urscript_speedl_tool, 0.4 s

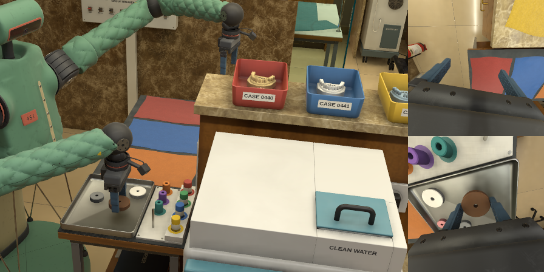R -206 946 1287, 0 100 0, -16 0 -99, 60. L 130 814 2022, 0 100 0, -39 0 -92, 110. Base. Camera 998, 2 49 87, 100 -4 0

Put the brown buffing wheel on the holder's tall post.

speedl(in_tool([0.117, 0.045, -0.103, 0.00, 0.00, 0.00]), a=5) # right
rq_move(121) # right
speedl(in_tool([0.000, 0.000, 0.000, 0.00, 0.00, 0.00]), a=5) # left
rq_move(0) # left
set_base([0.000, 0.000, 0.000])
